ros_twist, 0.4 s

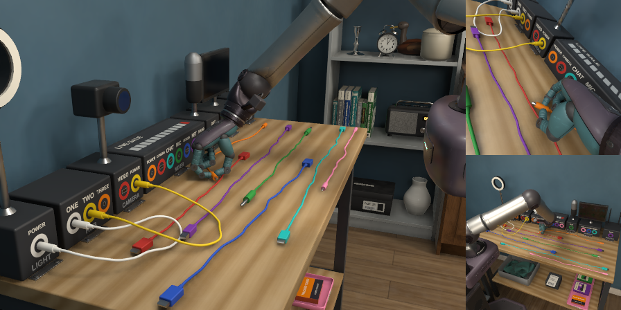R 581 -151 799, -12 15 -98, 80 60 0, 0, tips 17 36 106, 19 56 108, 7 44 64, -10 41 57, -22 41 51. Base. Camera 184 776 1196, 33 -89 -32, -94 -35 0

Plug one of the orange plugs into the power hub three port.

twist: {linear: {x: -0.025, y: 0.053, z: 0.076}, angular: {x: -0.08, y: 0.12, z: -0.63}}
gripper: {position: 0.000}
thumb: {thumb_x: -0.004, thumb_y: -0.022, thumb_z: 0.016}
index: {index_x: -0.005, index_y: 0.021, index_z: 0.016}
middle: {middle_x: 0.000, middle_y: 0.001, middle_z: -0.004}
ring: {ring_x: 0.001, ring_y: 0.005, ring_z: -0.002}
little: {little_x: -0.001, little_y: 0.002, little_z: -0.003}
cmd_vel: {linear: {x: 0.000, y: 0.000}, angular: {z: 0.000}}
